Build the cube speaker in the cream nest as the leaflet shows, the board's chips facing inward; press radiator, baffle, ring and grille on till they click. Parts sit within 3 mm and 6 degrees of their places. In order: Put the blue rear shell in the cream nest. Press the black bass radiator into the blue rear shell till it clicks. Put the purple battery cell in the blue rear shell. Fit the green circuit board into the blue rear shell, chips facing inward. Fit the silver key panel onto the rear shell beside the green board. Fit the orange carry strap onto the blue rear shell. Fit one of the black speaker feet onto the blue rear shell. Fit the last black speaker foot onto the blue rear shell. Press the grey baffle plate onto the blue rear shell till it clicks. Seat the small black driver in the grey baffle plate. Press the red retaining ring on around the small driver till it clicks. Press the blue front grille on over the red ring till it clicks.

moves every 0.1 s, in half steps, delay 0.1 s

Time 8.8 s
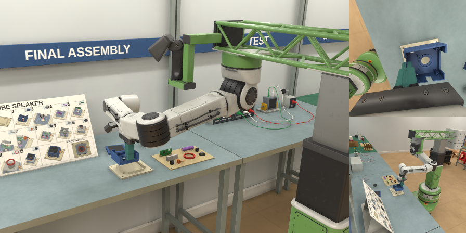C519 R456665601499600499445500584002e483603522

R519530520
R508530508500500500500e498510507
R503526505
R500518502
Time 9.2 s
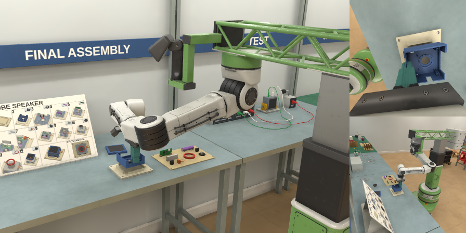C519 R460671605500600500445500583002e482607525

hold
hold
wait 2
R500504498
R501508498
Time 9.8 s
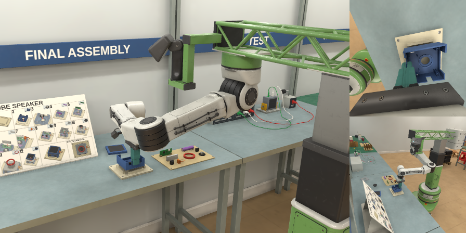C519 R460673605500600500445500583002e482608526

R502512500
R500512500
R500514500
R500514500
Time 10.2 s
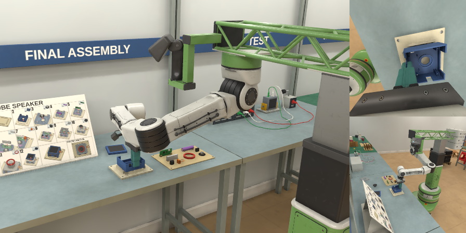C519 R460675605500600500445500583002e482609526

R500510500
hold
hold
R500500500500500500514
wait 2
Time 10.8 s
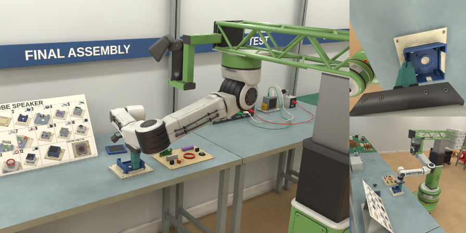C519 R460677605500600500445500583002e482610526

hold
hold
hold
hold
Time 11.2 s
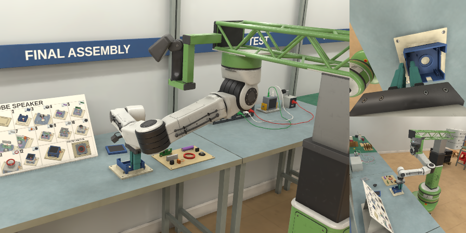C519 R460677605500600500445500583016e482610526

hold
R502488500
R502466500
R510446508500500500509
R528436522
R553446538
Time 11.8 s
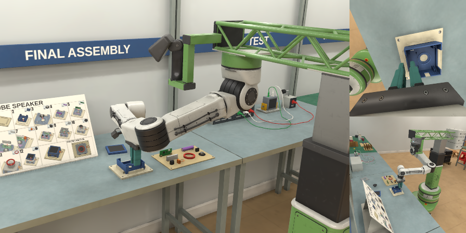C519 R461671605500600500445500583016e482607525

R577472553e476494535
R590494562e471506551
R593504565
R593504565
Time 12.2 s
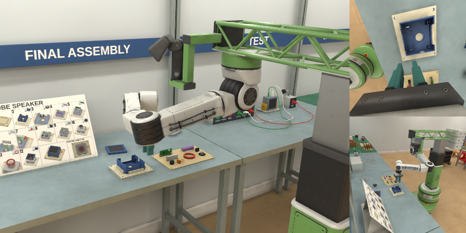C519 R475664615499600500445500583025e477605533

R593504565
R593502565
R593502565501500498500
R593502565
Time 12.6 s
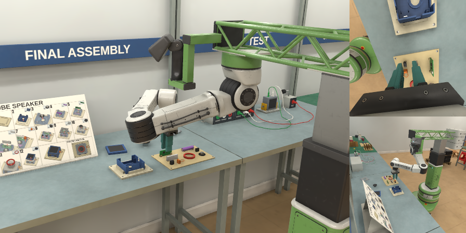C519 R495665628499600499445500583025e471610550

R593504565e488520615
R595504565
R595504565
R590506564
